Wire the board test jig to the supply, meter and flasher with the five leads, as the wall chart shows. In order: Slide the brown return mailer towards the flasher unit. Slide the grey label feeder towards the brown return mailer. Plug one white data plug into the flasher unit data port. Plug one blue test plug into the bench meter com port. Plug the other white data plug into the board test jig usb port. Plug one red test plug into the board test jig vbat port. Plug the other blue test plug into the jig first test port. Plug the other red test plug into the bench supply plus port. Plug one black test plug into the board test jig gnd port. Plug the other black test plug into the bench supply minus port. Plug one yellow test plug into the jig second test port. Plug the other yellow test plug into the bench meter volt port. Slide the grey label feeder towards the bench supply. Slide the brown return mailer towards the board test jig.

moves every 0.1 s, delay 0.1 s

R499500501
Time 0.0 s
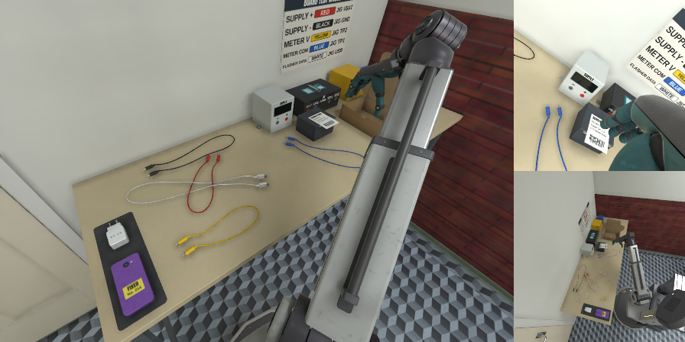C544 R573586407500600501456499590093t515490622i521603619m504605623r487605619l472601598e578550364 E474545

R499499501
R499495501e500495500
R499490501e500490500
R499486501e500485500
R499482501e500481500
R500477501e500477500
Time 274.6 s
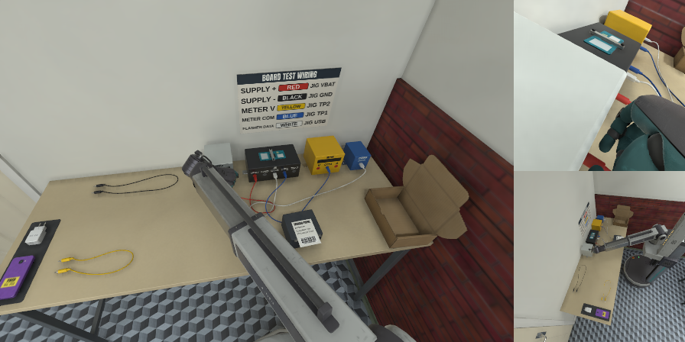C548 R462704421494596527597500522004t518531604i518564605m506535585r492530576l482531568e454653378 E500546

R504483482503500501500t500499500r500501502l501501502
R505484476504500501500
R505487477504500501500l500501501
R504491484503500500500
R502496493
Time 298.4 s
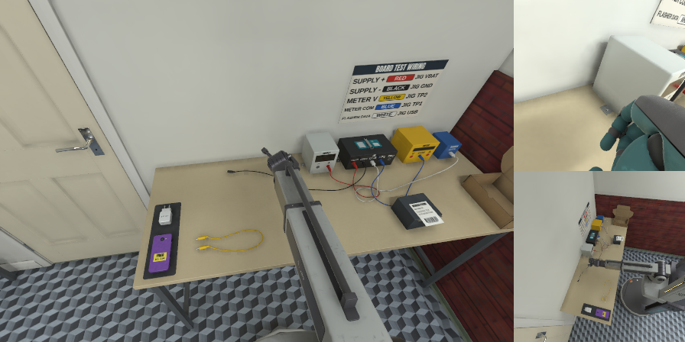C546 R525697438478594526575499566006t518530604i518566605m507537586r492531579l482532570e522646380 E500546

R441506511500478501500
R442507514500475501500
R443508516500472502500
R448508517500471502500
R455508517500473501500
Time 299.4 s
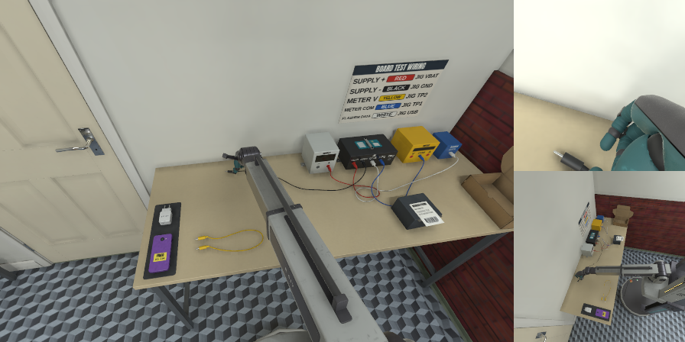C546 R472705449466594501504500600006t518530604i518566605m507537586r492531579l482532570e500653398 E500546

hold
hold
hold
hold
R502500501
hold
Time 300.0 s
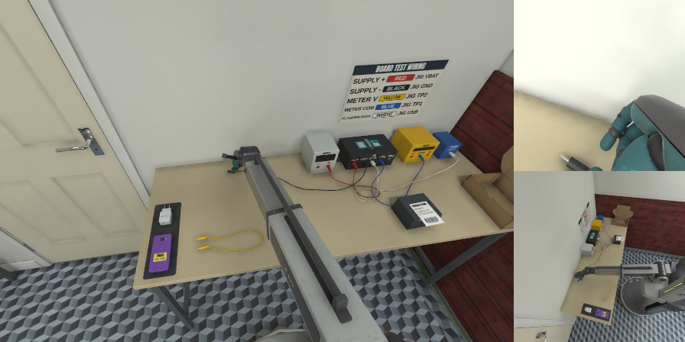C546 R471705450466594500500500600006t518530604i518566605m507537586r492531579l482532570e500653399 E500546

R502499500
R502499500
hold
hold
R497504501500502500500
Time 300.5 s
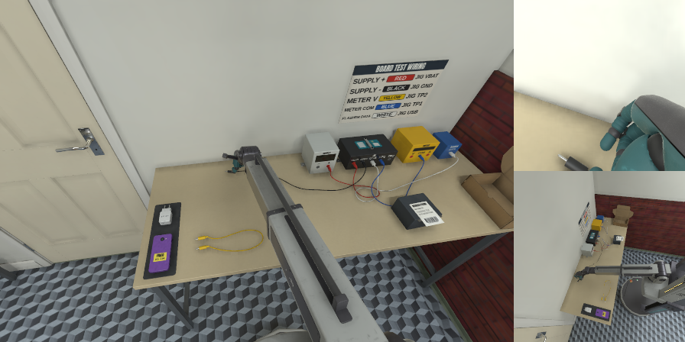C546 R472705450466594500500500600006t518530604i518566605m507537586r492531579l482532570e500653399 E500546

R494508501500504500500
R493512502500505500500
R493514502500506500500
R495514501500505500500
R498513500
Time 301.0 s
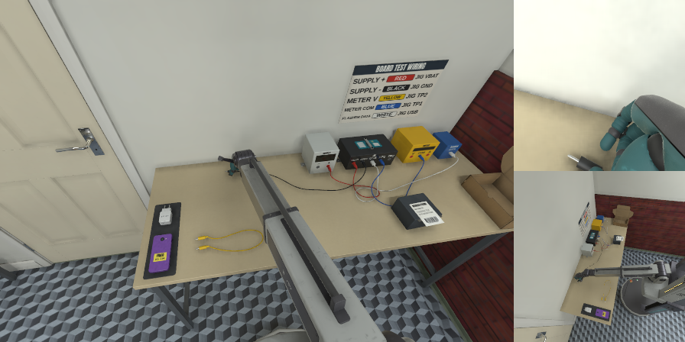C546 R468711450466594503508500600006t518530604i518566605m507537586r492531579l482532570e495657398 E500546

R500512500
R501510501
R501506501
Ri500501501
R501503500t500501500i500499501
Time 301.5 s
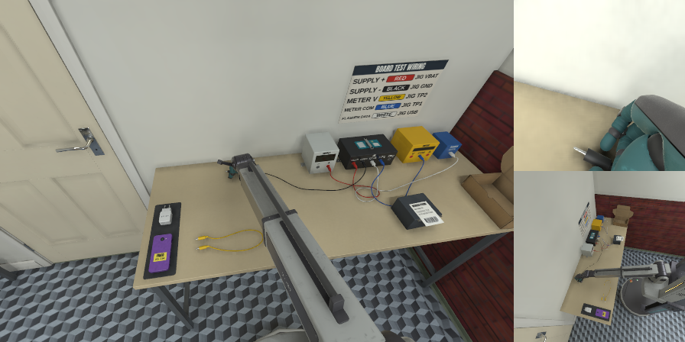C546 R468715451466594504509499600006t518530604i518565604m507537586r492531579l482532570e494662399 E500546

Rt500505500i501496500
Ri500496500
Ri500496500
Rt499502501i500496500
Ri500496500
Rt499499501i500500501
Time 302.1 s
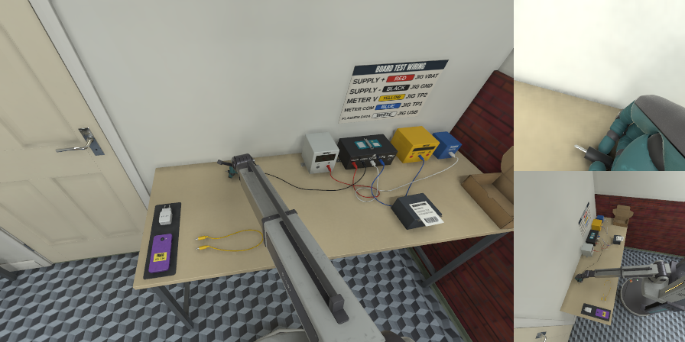C546 R468715451466594504509500600000t518535603i519560604m507537586r492531579l482532570e494662399 E500546

Rt499500499i500499499m500499499r500500498l500500499
Rt500501499i501498499m500498496r500499496l501499496
hold
Rt500503500i501497499m500498496r500499496l502499496
Ri500496499m500498496r500499496l501499496
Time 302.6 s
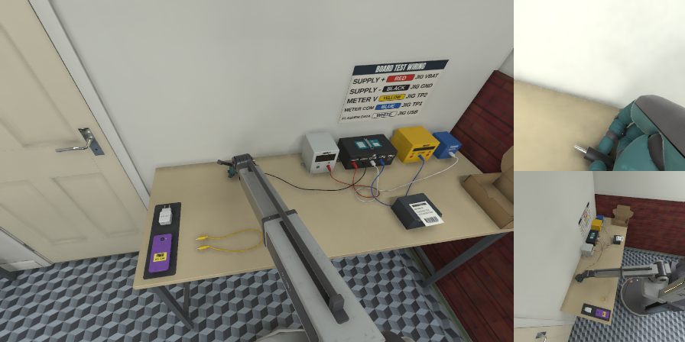C546 R468715451466594504509500600000t519535602i520559603m507535583r492530575l483531567e494662399 E500546

Rm500499496r500499496l501499496
Rm500499496r500499496l501500497
Rm500499496r500499496l501500497
Rt500504498i501495497m500499496r500499496
R501497501t500508496i502491495m500500497l500500499
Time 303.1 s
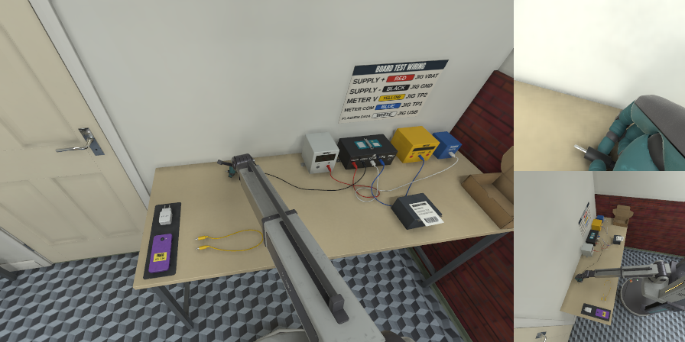C546 R468715451466594504509500600000t519536603i519559604m507533577r492529570l484531561e494662399 E500546

R501492500t501512493i503487491m500500497r500500497l500501499
R501489500t500510494i502489493m500500497r500500496l500501498
R502488500t500506496i501493496m500500496
R505487499500501500500t500505497i500495498r500500496l500500499
R509487498500503500500
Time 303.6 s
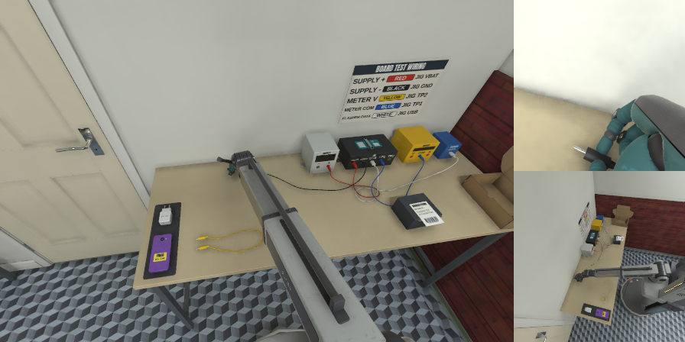C546 R468710450466594504510500600000t518537604i520558603m507533571r492529566l483531558e494659398 E500546

R517487496500506500500r500500497
R527487493499510500500l501500500
R539486488499514499500
R549485485500517499500t500505496i501494496
R555485484500519499500t501507495i502492495
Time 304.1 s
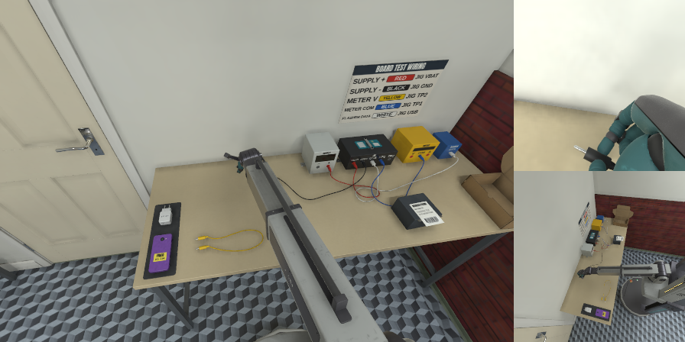C546 R482703446468594509527500596000t518537604i519558604m507533570r492528564l483531557e501652392 E500546

R558487484499521498500t501508494i502491494
R560491484499522498500t501510494i502490494
R559495483499521498500t501511493i502489493
R560498483499521498500t501513492i503488492
R560500483499522498500
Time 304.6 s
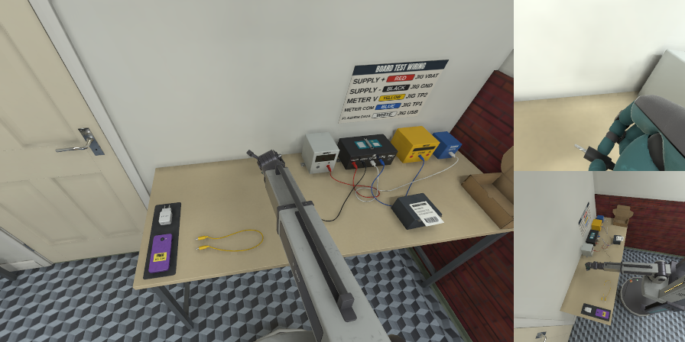C546 R514697438475595519561500579000t519537604i519557603m507533570r492528564l483531557e516646381 E500546

R560500483499522499500t501514491i503487492
R560500483499522499500
R560500483499522498500
R559500484498521498500
R558499484498521498500
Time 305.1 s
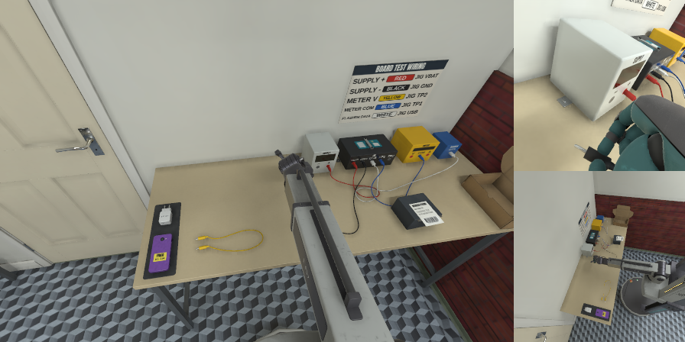C546 R546697429485595526587500549000t518537604i519557603m507533570r492528564l483531557e532645375 E500546

R557498484498521499500
R550498486499519499500
R540498489499515499500
R529498493499510499500
R519499496499507499500
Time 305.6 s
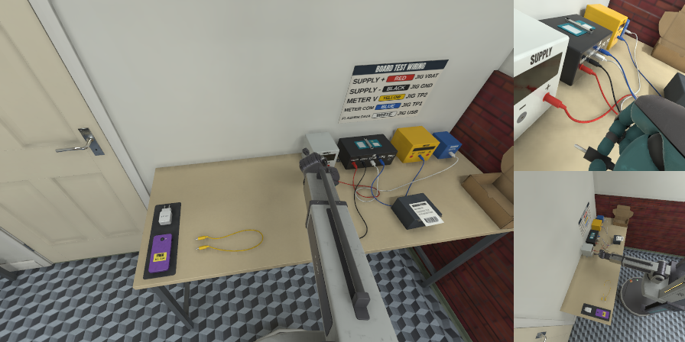C546 R573696421494596528598501518000t518537604i519557603m507533570r492528564l483531557e547644374 E500546

R509500499t501513491i502489493m500500499
R503501500t500509494i501493496
Rt500507495i500494497
Ri500494497
hold
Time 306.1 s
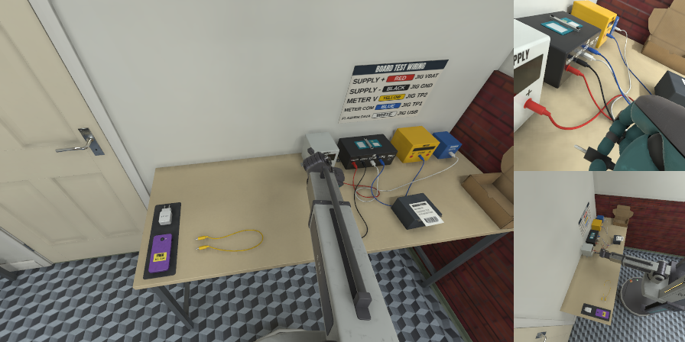C546 R576696421496596528599500514000t518537604i519558604m507533570r492528564l483531557e550644375 E500546

hold
hold
R499500501
hold
hold
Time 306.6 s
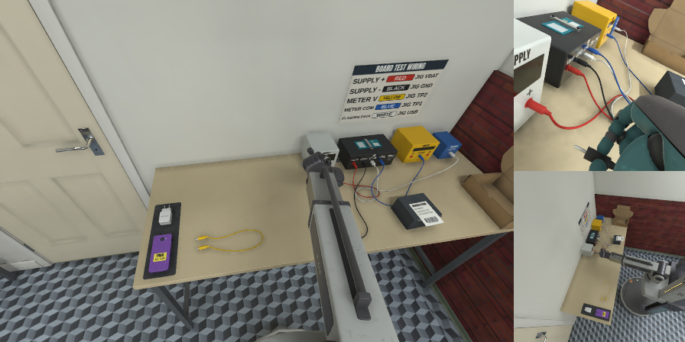C546 R576696421496596527599500514000t518537604i519558604m507533570r492528564l483531557e550644375 E500546

R501500500
hold
R500503503t501510494i501490495
R499508509i501490494
R497514515t501510493i502490494
R496518520
R496516521
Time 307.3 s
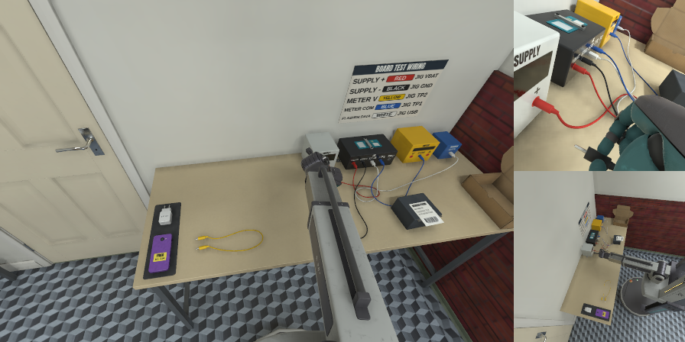C546 R575698423496596527599500514000t518537604i519558604m507533570r492528564l483531557e549647379 E500546

R497511520
R498506517
R498503514t501511493
R498501510
R499500505
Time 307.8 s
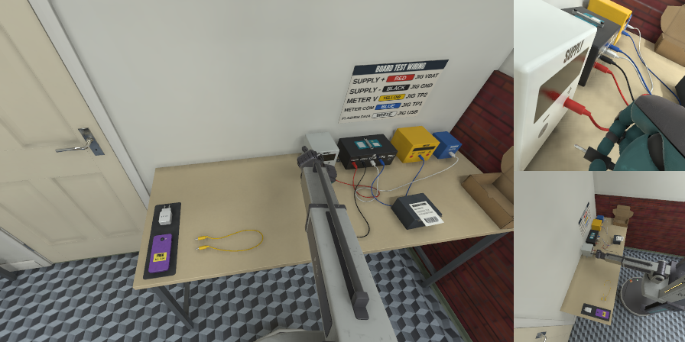C546 R573705433496596527599500514000t518537604i519558604m507533570r492528564l483531557e548652389 E500546

hold
hold
R501500504
R500500508500499500500
R500501510500498500500
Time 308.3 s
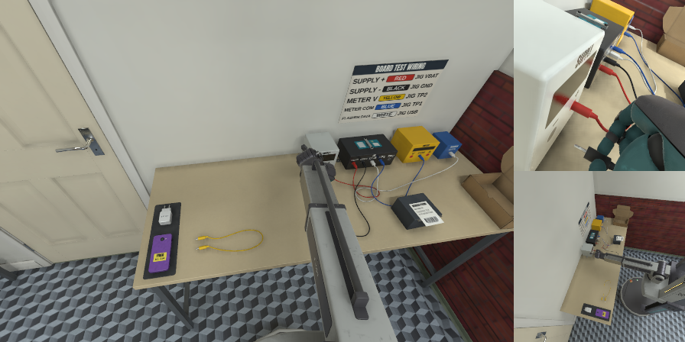C546 R573705436496596527599500514000t518537604i519558604m507533570r492528564l483531557e548652390 E500546

R500501510500497500500
R500500509
R500499508
R499500507
R499500506
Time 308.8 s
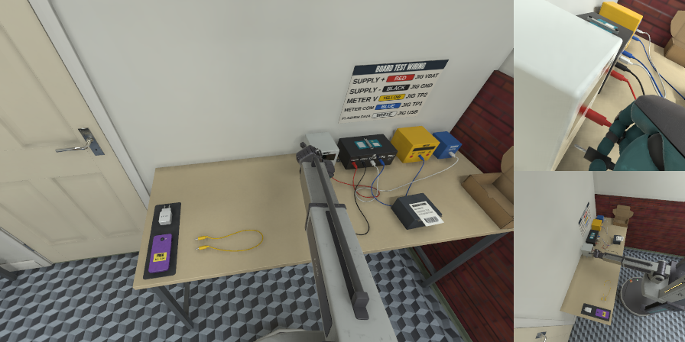C546 R572705441496596527599500517000t518537604i519558604m507533570r492528564l483531557e548652394 E500546

R500500505
R500500504
R500500503
hold
Rt502512492i502489494
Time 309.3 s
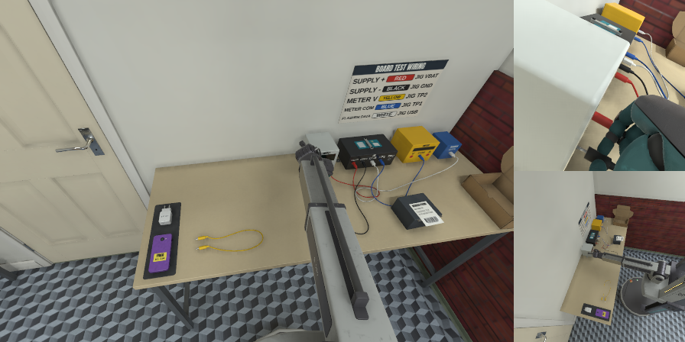C546 R572705443496596527599500517000t518537604i519558604m507533570r492528564l483531557e547652397 E500546

Rt502514491i503487492
Rt503517488i504485490
R500500502t503519486i504483488
R500500504t503521484i504482486
R500500505t503522483i504481486
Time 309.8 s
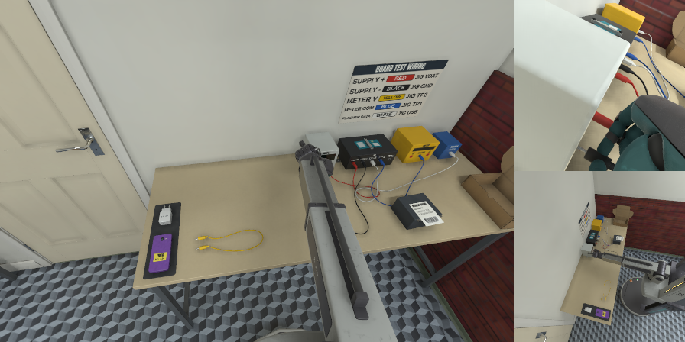C546 R572705443496596527599500517000t518537604i519557604m507533570r492528564l483531557e547652397 E500546

R500501506
R499501506i504482487
R498500506
R498500506
R498501507
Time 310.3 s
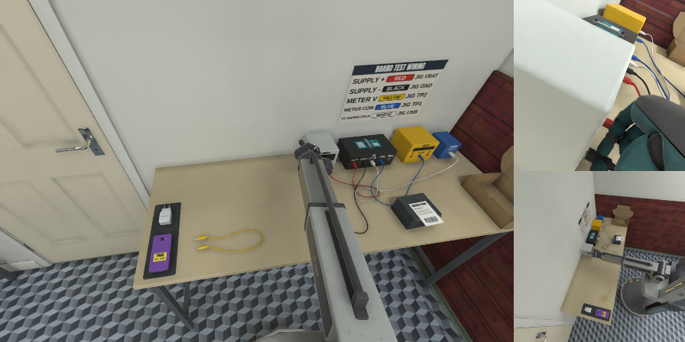C546 R571705445496596527599500517000t517538604i519556603m507533570r492528564l483531557e547652399 E500546

R498501508
R498501508
R499501507t506522481
hold
hold
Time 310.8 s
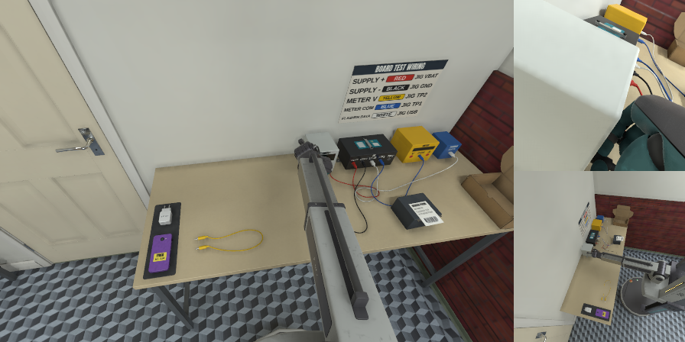C546 R571705446496596527599500517000t516538604i519556603m507533570r492528564l483531557e547652400 E500546

R500501502
R501501500
R501501499
R501501499i504483488
hold
hold
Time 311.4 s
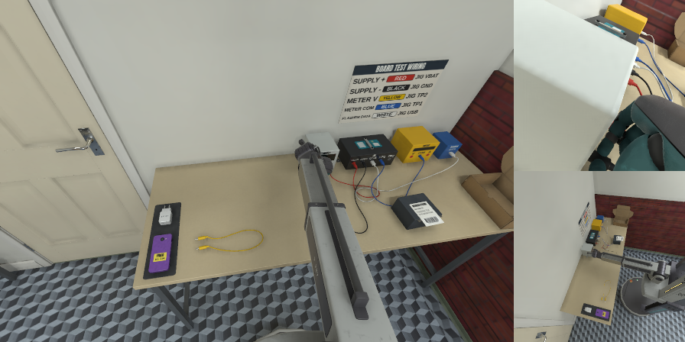C546 R571705445496596527599500517000t518538605i519556603m507533570r492528564l483531557e547652399 E500546

R501500501
Rt503518486i503487492
Rt501507496i501495498r500500499
R501500501t500499500i500501500r501500500
Rr499500500
Rt500499500r499500500
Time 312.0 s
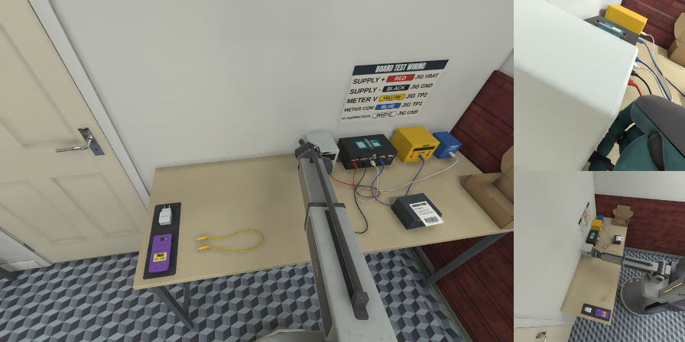C546 R572705445496596527599500517000t518536605i519558604m507533570r493528564l483531557e547652399 E500546

Ri500501500
Rt501497500i500502501r500500499
Rt500495500i499505501m500500504r500500503l500499503
Rt500495500i499505501m500501511r500501506l499500505
Rt499498499i499503500m500501511l499501510
R500499500t500501499m499503510r499503506
R500493499t500502499i500499500m499502506r499501504l500501503
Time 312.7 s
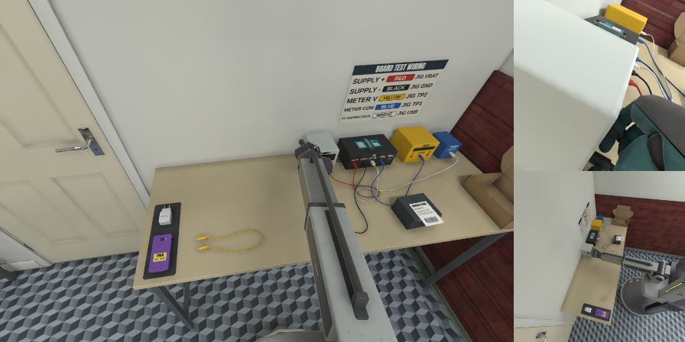C546 R572705445496596527599500517002t518531605i518563605m507533577r492529569l482531560e547652399 E500546

R501487498t500499499i500502500m499502504r499501503l500501502
R502485494m500501503r500501503l500501502
R502485489501500501500t500498500r500501503
R503484481503500501500m500501502l500501502
R504484475504500501500r500500502l500500503
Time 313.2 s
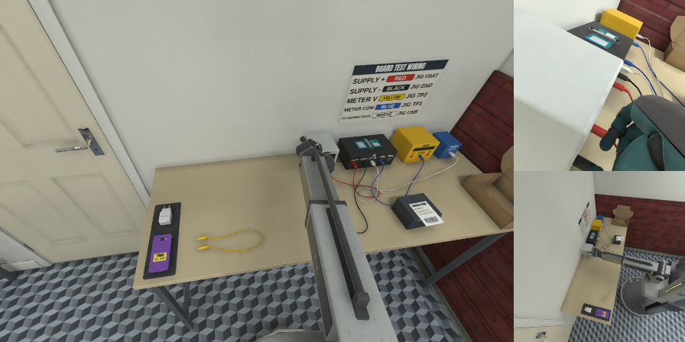C546 R572699443495596528599500517005t518530604i518565605m506536586r491531576l482532567e548646396 E500546

R504487478504500501500r500500501
R503492485503500500500
R502496492
hold
hold
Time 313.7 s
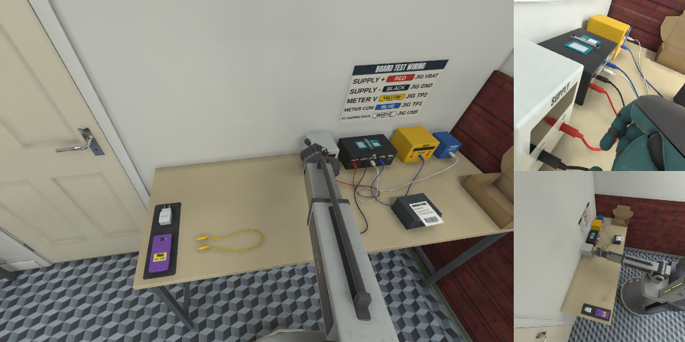C546 R573692433494594534599500517006t518530604i518566605m506536587r491531578l481532570e549642384 E500546

hold
B500498500
B500491500
B500480500
B500469500
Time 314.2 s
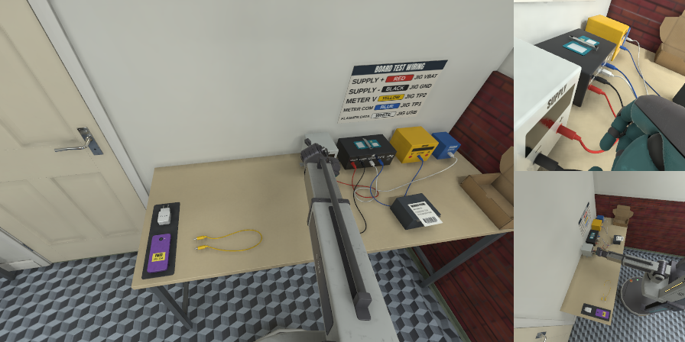C546 R575692433495594534599499517006t518530604i518566605m506536587r491531578l481532570e550642384 E500546

B501460501
B501452501
B500445501
B500439501
B501435501
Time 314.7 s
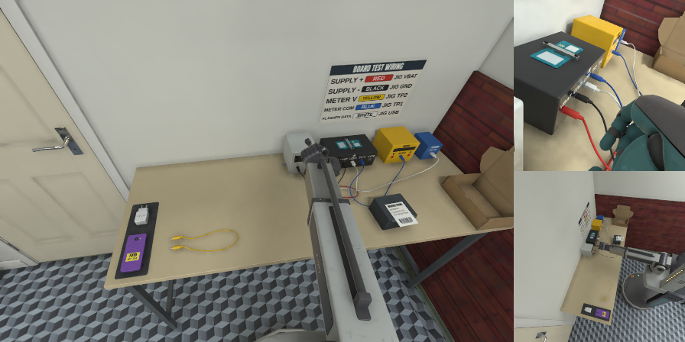C546 R574688436495594534599500517006t518530604i518566605m506536587r491531578l481532570e546638387 E500546

B501433501
B501433501
B501435500
B501439500
B501444501
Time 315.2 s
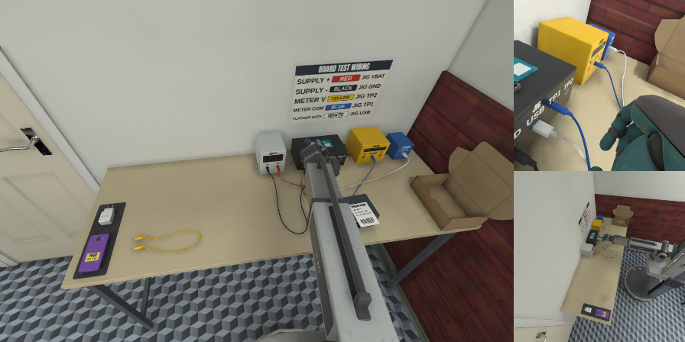C546 R576692436494594534599500517006t518530604i518566605m506536587r491531578l481532570e548642387 E500546

B500450501
B500458501
B501468500
B501478500
B500488500
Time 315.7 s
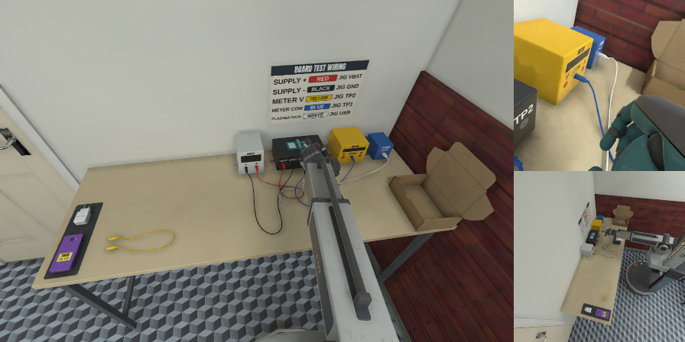C546 R572692437494594534598500518006t518530604i518566605m506536587r491531578l481532570e546642388 E500546

R499500500
hold
hold
hold
R499500500
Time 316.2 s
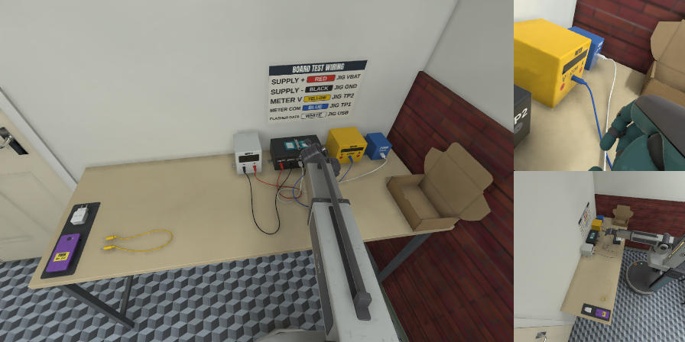C546 R577691434495594534599500516006t518530604i518566605m506536587r491531578l481532570e552640384 E500546

R492501497500498500500
R482501493500495500500
R468502488500492500500
R456503483500490500500
R449503480500489500500
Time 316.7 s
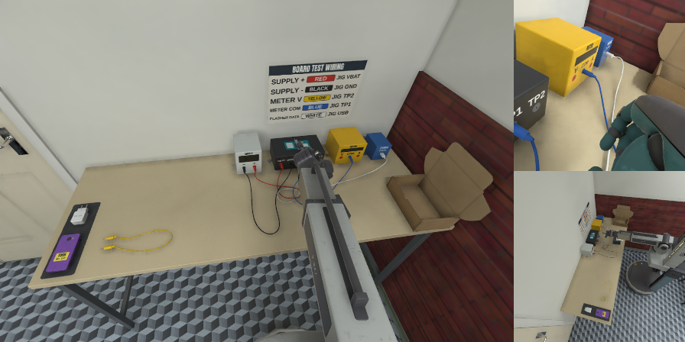C546 R566691429492594533597499525006t518530604i518566605m506536587r491531578l481532570e547641379 E500546

R445503479500487501500
R443503479500486501500
R443503478499486501500
R443503478499487501500
R443503479500487501500
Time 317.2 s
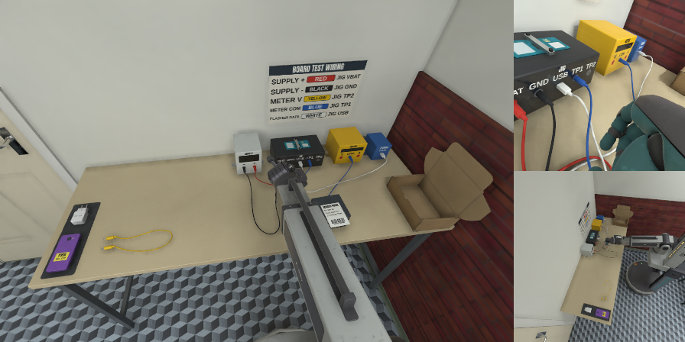C546 R538693419485594531589499545006t518530604i518566605m506536587r491531578l481532570e527642364 E500546

R442503479500486501500
R442502479499486501500
R443502479499486501500
R443502479500486501500
R443502479500486501500
